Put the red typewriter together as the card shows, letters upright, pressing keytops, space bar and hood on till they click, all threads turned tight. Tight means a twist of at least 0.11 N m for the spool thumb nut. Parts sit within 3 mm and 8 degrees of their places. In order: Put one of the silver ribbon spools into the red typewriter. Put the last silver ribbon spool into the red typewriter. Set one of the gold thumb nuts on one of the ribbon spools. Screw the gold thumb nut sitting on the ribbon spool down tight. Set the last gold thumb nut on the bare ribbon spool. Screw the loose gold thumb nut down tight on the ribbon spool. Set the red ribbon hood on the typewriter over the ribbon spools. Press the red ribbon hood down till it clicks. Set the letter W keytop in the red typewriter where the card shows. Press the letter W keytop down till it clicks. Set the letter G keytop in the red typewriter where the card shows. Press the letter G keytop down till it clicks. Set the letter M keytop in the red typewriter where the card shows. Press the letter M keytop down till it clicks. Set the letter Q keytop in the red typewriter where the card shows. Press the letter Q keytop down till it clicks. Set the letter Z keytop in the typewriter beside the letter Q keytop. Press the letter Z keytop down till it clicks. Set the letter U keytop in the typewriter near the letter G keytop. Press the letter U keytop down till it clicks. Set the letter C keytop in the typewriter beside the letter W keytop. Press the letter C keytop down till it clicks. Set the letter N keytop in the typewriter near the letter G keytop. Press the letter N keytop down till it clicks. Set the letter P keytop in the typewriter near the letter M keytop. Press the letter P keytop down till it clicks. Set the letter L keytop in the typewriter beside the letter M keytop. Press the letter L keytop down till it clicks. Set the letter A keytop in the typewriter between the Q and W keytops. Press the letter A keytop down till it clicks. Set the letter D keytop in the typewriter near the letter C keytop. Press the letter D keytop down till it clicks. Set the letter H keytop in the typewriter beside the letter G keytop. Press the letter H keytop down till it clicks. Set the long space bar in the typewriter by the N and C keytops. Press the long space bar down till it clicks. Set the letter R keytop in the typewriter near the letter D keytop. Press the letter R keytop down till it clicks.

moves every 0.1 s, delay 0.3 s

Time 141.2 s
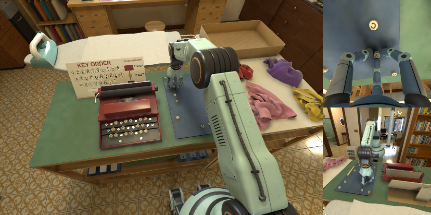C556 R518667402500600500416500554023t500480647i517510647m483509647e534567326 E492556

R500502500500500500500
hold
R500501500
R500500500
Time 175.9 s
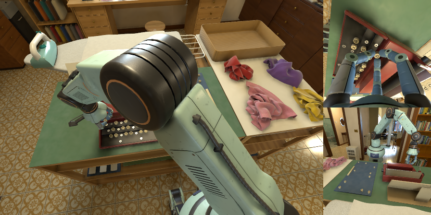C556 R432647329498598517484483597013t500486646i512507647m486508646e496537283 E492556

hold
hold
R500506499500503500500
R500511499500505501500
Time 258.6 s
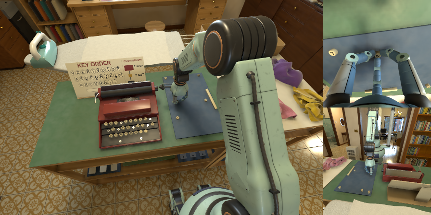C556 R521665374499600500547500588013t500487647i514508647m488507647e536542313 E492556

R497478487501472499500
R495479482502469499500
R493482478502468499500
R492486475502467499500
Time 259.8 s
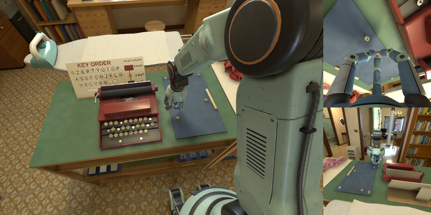C556 R514648349499600508432493573013t500487647i514508647m488507647e536520289 E492556

R482499477502468497500
R479500480502468497500
R476500485502468496500
R473500492502468496500
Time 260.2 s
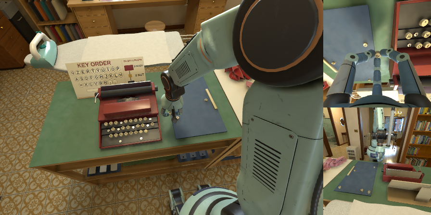C556 R508646338498599512405495532013t500487647i514508647m488507647e535516282 E492556

R472500500502469496500
R473501506502470496500
R474501510502470496500
R479502510502474497500
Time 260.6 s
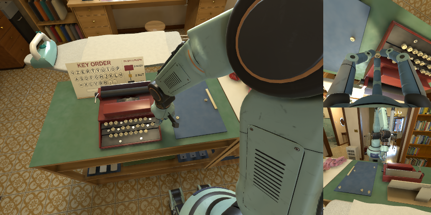C556 R497646333498599514401501483013t500487647i514508647m488507647e530517281 E492556

R484503509502480497500
R491504505501488498500
R496504502500494500500
R499503501
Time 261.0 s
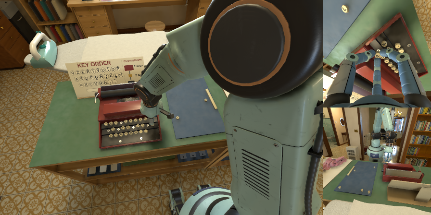C556 R487647337498599517417507445013t500487647i514508647m488507647e525520284 E492556

hold
hold
hold
R501505500503503500500
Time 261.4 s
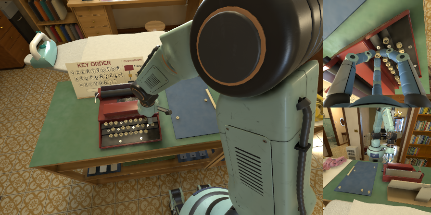C556 R485649338497599517422508438013t500487647i514508647m488507647e524521285 E492556

R501510499505505501500
R500511499505505502500
R500509499504504502500
R500507499503503501500
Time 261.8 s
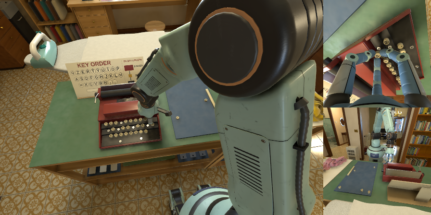C556 R485651338497598521420510441013t500487647i514508647m488507647e523521285 E492556

R500504500502502501500
hold
hold
R500500500
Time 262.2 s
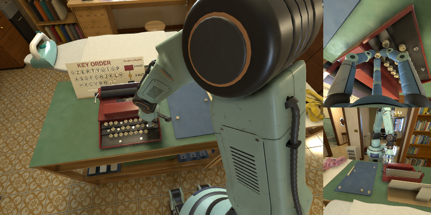C556 R485654338496597525417511446013t500487647i514508647m488507647e522522286 E492556

hold
Rt500501500m502499499
R500500500500501500500i499500500m501500500
Rt500499500i501501500m499501500
Rt500497500i503502500m497502500
R500499500500499500500
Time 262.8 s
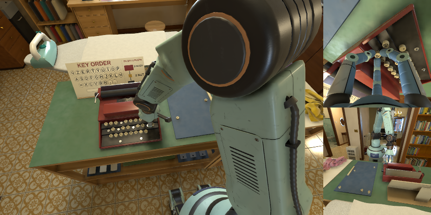C556 R485654338496597525416511446013t500486647i514508647m488507647e522522286 E492556

R500497500499498499500
R500495501498497499500i499499500
R500495501497496498500t500499500m499500500
R500496500496496498500i499499500
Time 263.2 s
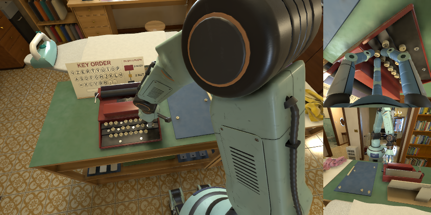C556 R485654338496597525417511446019t500484647i517510647m486509647e522522286 E492556

R500497500496496499500
R500499500496496499500
hold
hold
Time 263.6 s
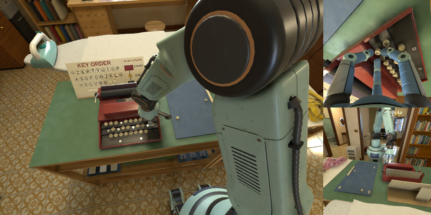C556 R485652337497598520420510441020t500483647i516509647m485509647e523522286 E492556

R500500500
hold
Rt500506500i496498500m505497500
R500500501502500500500
R500500501504500501500t500506500i495498500m505497500
R500500501505500501500t500506500i495497500m505497500
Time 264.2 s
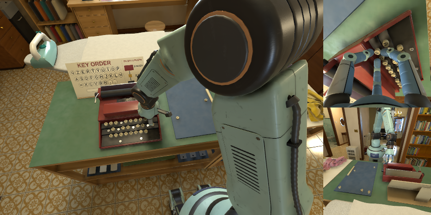C556 R485651337498598517422509438019t500483647i516509647m485509647e523522286 E492556

R500500501506500501500t500506500i495497500m505497500
R500501501506500501500t500506500i495497500m505497500
R499501501505500501500t500504499i495497499m505497499
R500503500i498499499m503498499
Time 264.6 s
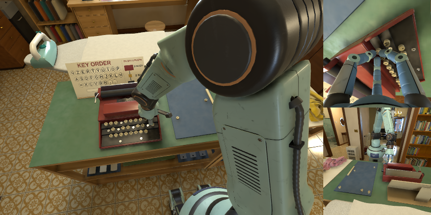C556 R485652338497597523422512439005t500491647i510506647m491506647e523521285 E492556

R500505500t500506497i494496497m506496496
R500508500
R500510499
R500512500m506496497
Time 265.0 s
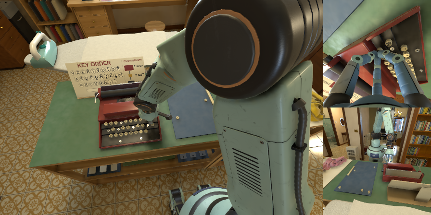C556 R485652339495596529422514440000t500493648i507504647m493505648e523522285 E492556

R500513501i497498499
Rt500510495i493496497m512494494
R500512502t500512494i492496496m513494492
Ri491495496m514493492
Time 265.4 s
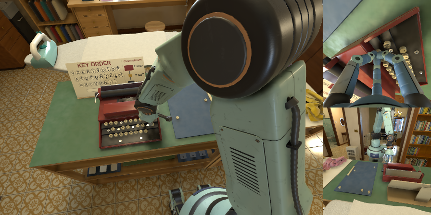C556 R485654338495595529422515440000t500493648i504502644m492504647e522522286 E492556

Rt500513493i490495495m515492491
R500511502
R500506502t500507496i495498498m509496494
R502500503499502500500t500496498i505503501m499502498
R509494504497513503500t500488499i512507502m491506499
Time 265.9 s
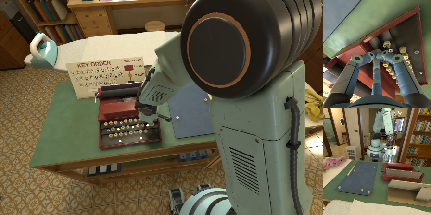C556 R485654338495595530422515440000t500493648i504502644m492503647e522522286 E492556

R518488505494525506500t500488500i512506502m490506500
R531489507492536508500
R540495509491545509500
R545498511490550508500m494499501
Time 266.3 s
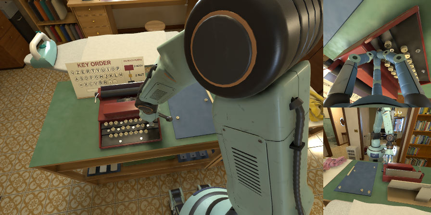C556 R488652339496596527414510451011t500486646i511507645m489507646e526520285 E492556

R547501511489551507500m497499501
R545505510490551505500
R540510508491548502500
R529517506492542501500
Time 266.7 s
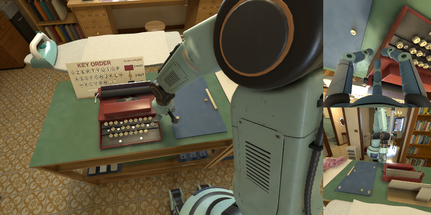C556 R506650342498599515402495517023t500481647i517510646m483511646e534519287 E492556

R517522504494533500500
R507519502497521499500
R502513500499510499500
R500507499500504500500
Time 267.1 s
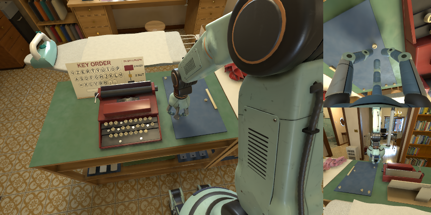C556 R520655345499600502434498575024t500480647i517510646m482510647e537524296 E492556

R500502500500501500500
R500500500
hold
R499501500
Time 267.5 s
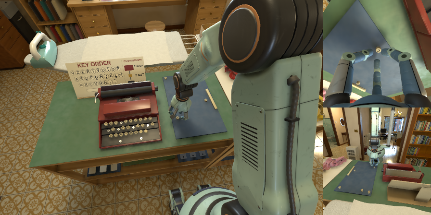C556 R522660346500600500447500585024t500480647i517510646m482510647e537527298 E492556

R499505500
R499510501
R499512501500499500500
R499510501
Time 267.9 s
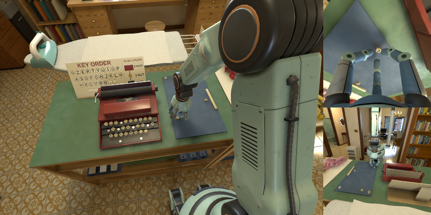C556 R521661346500600500447500585024t500480647i517510646m482510647e537527299 E492556

R499508501
R499506500
R499503500
R500501500
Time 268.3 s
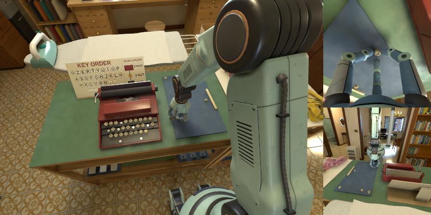C556 R521665346500600500446500584024t500480647i517510646m482510647e536530302 E492556

hold
hold
Rt500505500i496498500m505497500
hold
Rt500506500i496498500m505497500
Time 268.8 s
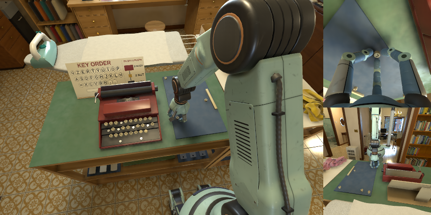C556 R521666346500600500446500584024t500480647i517510646m482510647e535531302 E492556

Rt500506500i496498500m506497500
Rt500503500i496497500
Rt500502499i497498499m503498498
Rm503498497
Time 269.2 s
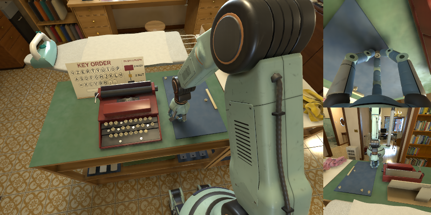C556 R521666346500600500446500584014t500486647i514508647m487507648e535530302 E492556

hold
Ri498499498
hold
hold
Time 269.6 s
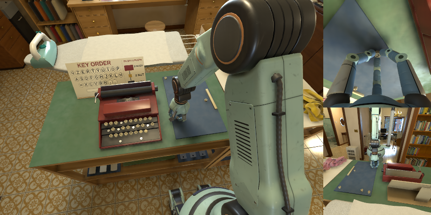C556 R521666346500600500446500584013t500486647i513507647m487507647e535530302 E492556

R500497500
R500493500500499500500
R499487500500494500500
R498481499500488500500
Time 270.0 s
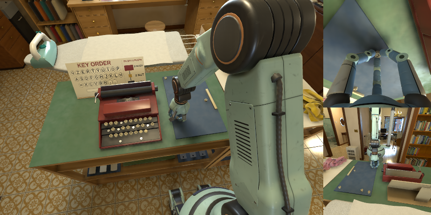C556 R521666346500600500446500584013t500486647i514508647m488507647e535530302 E492556

R495476498501480500500
R490473496501474500500i497499499m502499499
R483474494501470500500
R478479491501469500500
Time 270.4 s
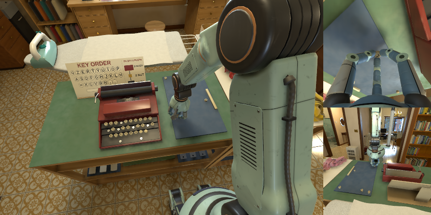C556 R520658346500600501431499573013t500486647i514508647m488507647e536525297 E492556

R473485489501469499500
R470490488501470499500
R469495488501469499500
R469498488501469499500
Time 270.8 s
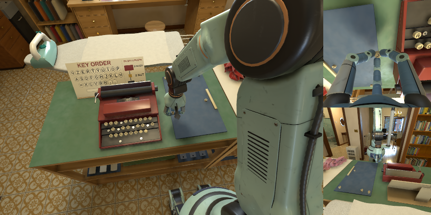C556 R511649342500600503406499534013t500487647i514508647m487507647e535520289 E492556

R468500488501468500500
R469500487501469500500
R469501487501470499500
R470502488501471499500
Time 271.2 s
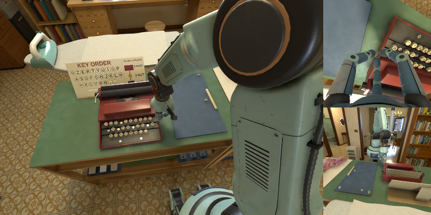C556 R497647336500600505401500487013t500487647i514508647m487507647e529520286 E492556

R476505491501475499500
R484507494501481499500
R492508497501489500500
R498507499500495500500
